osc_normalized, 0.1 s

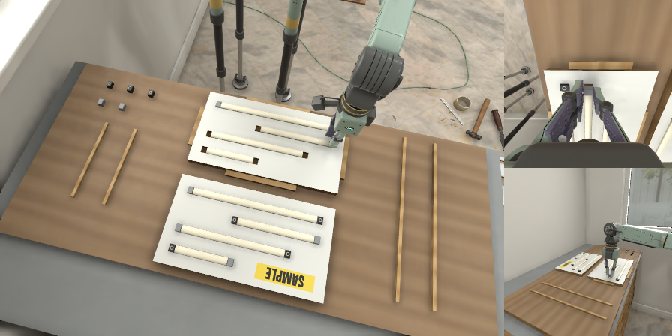R 568 355 73, 0 0 -100, 100 8 0, 16. Base. Camera 971 246 737, -36 -9 -93, -31 95 3

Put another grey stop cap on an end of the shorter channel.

[0.000, 0.000, -0.018, 0.000, 0.000, 0.000, 1.00, 0.000, 0.000, 0.000]
